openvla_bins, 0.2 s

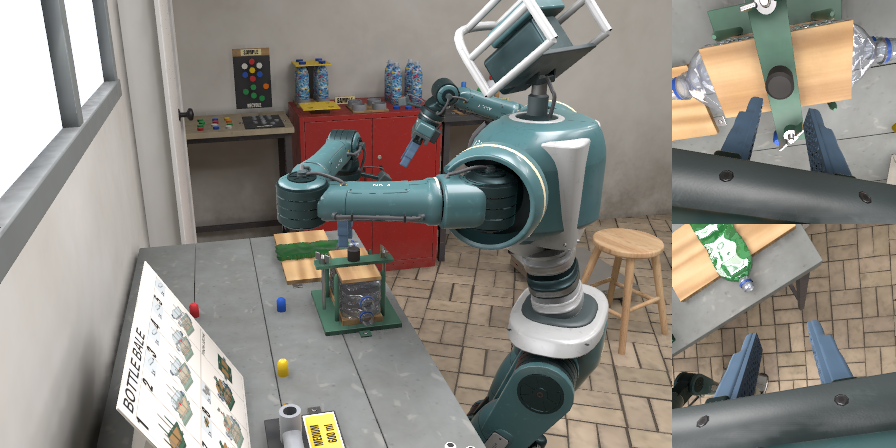R 190 -176 1780, -45 80 39, 14 -37 92, 44. L 21 29 1434, 2 93 36, -21 36 -91, 40. Base. Camera 728, -2 -93 -36

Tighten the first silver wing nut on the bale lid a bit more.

128 128 128 128 128 128 102 134 127 129 127 102 118 92 128 128 128
